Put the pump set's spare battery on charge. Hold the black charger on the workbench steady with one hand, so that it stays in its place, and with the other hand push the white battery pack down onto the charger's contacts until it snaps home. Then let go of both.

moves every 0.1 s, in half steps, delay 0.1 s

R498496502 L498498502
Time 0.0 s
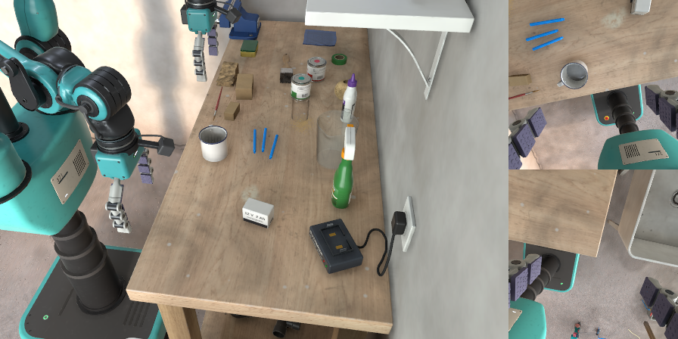C544 R440656382500600500484500401116e351552422 L470638481500600500484500401116e369553510

R505502505500496498500
R514508512499490494500
R534522526498476488500
R556538543500460482500
R582554560501444474500
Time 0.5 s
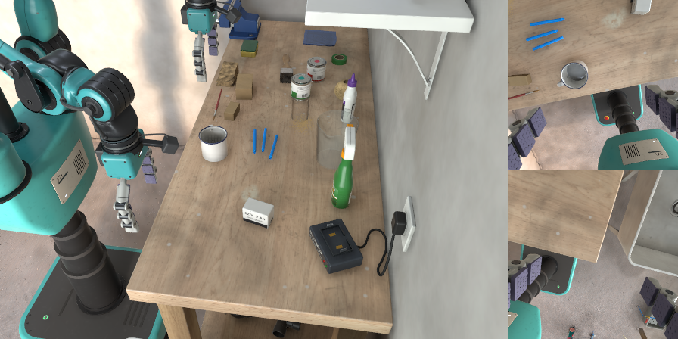C544 R445659385505600500495500400116e353553421 L470638481500600500484500401116e369553510

R602568574504432467497
R613576584507424463500 L498496500
R620580590511418462495
R620582592515416462500
R620582592520416463500
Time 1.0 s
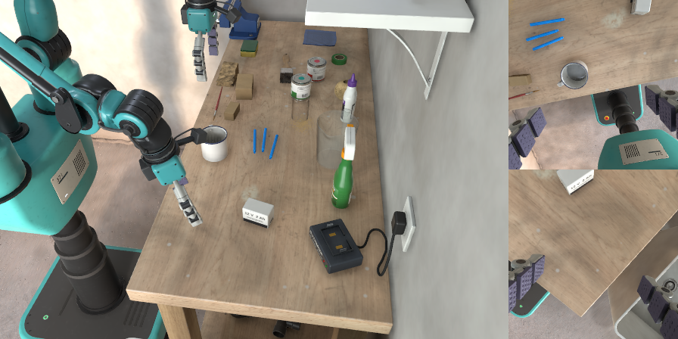C544 R467675401525596513545500411111e370557418 L470638481500600500484500401116e369553510

R620582592526418466500
R618584590528418470495
R610584585529426474500
R594582577526436479500
R570572562520452485500
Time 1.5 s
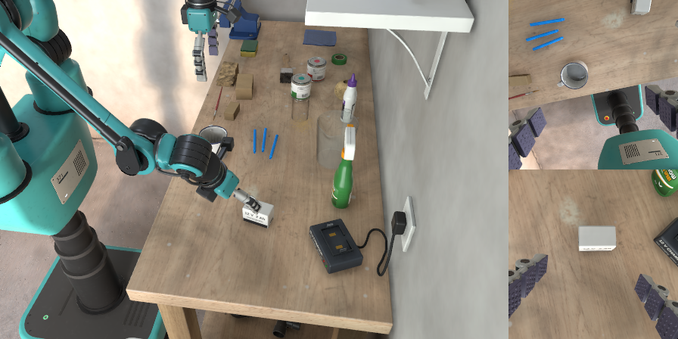C544 R491692419527586544585500447106e397575411 L470638481500600500484500401116e369553510

R542556545513470490500
R522536528
R508518513504494498497
hold
hold
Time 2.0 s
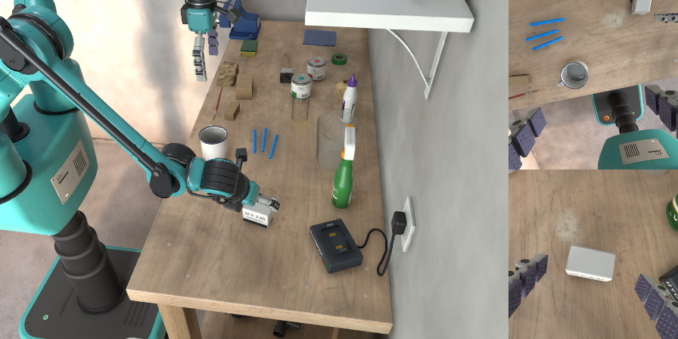C544 R496700424524582552591500459103e406584410 L470638481500600500484500401116e369553510

hold
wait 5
R496494502
hold
hold
R498494500
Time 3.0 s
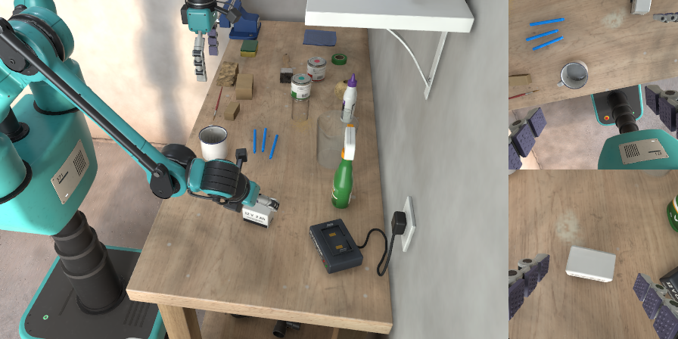C544 R496700424524582552591500458103e405584410 L470638481500600500484500401116e369553510

hold
R498496500
hold
R498498502
R499504506
R501514510
R504532516
R509548521
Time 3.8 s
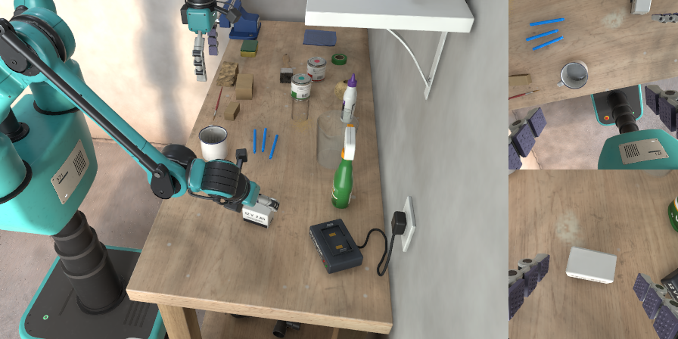C544 R497702426524582552591500458103e407586410 L470638481500600500484500401116e369553510

R509558523
R509560525
R507550521
R504536516
R501520508
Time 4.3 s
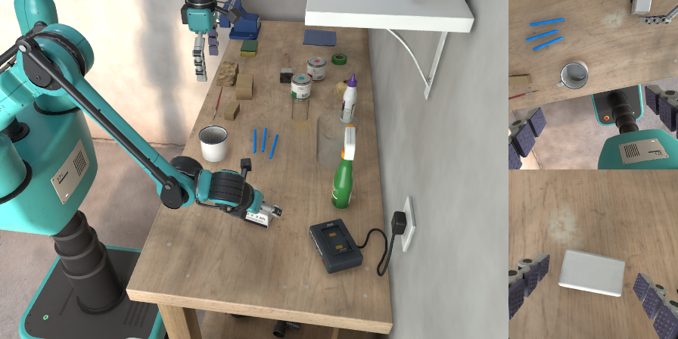C544 R499713430524582553591500458103e412593411 L470638481500600500484500401116e369553510

R501508504
hold
R498498502500500500460
R498498500500500500460
R498496500500500500460
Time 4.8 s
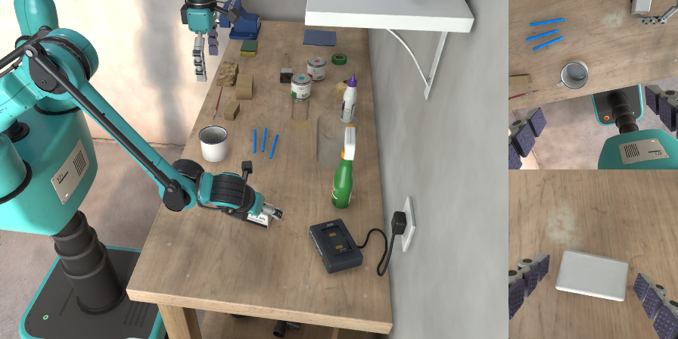C544 R499715430524582552591500458101e413595412 L470638481500600500484500401116e369553510

R498496500500500500460
R498496500500500500460
R498496500500500500490
R498494500500500500490
R498484500500500500490
R498470500
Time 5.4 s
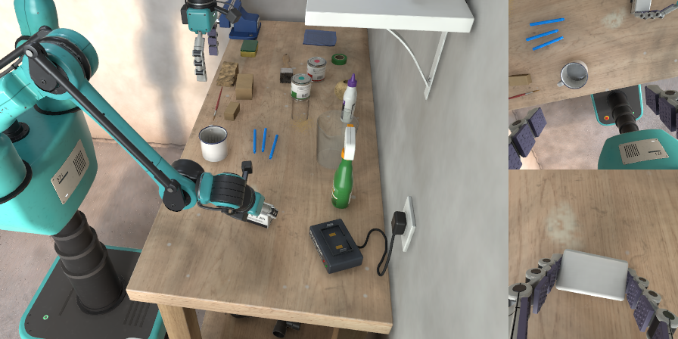C544 R499715430524582552591500458074e413594412 L470638481500600500484500401116e369553510

R498448502
R498434502
R498434502
R498446500
R498466500
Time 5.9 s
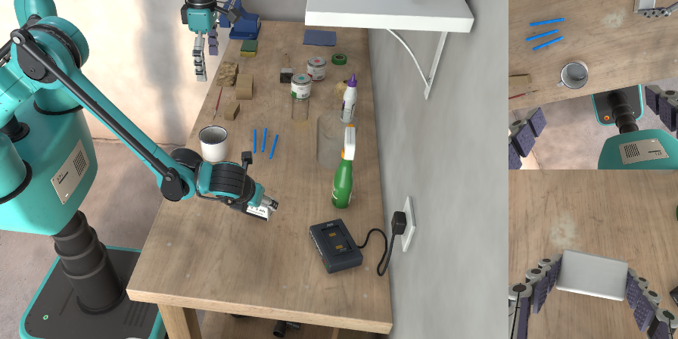C544 R499705430524582552591500458074e409587413 L470638481500600500484500401116e369553510

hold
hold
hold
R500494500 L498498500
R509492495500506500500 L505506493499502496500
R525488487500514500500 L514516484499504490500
